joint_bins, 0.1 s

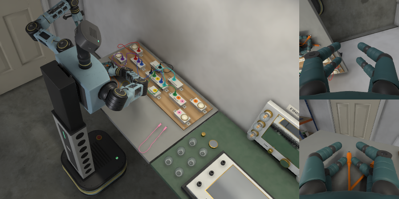R joints 61 -10 -112 53 -1 39 151, 325 279 27, -36 90 -25, 93 37 0, 28, tips 19 -22 131, 19 22 131, -19 11 129, -19 -11 129. L joints 108 108 -91 108 92 -100 -109, 336 529 229, 13 -5 -99, 33 95 0, 33, tips 19 25 131, 19 -25 131, -19 -25 131, -19 24 131. Torso joints 687. Base. Camera -440 -940 1500, 45 42 -79, 74 -66 7

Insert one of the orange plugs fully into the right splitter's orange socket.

131 133 129 139 129 120 129 63 128 128 128 128 128 128 128 128 128 128 128 128 128 128 128 128 128 128 128 76 128 128 128 128 128 128 128 128 128 128 128 128 128 128 128 128
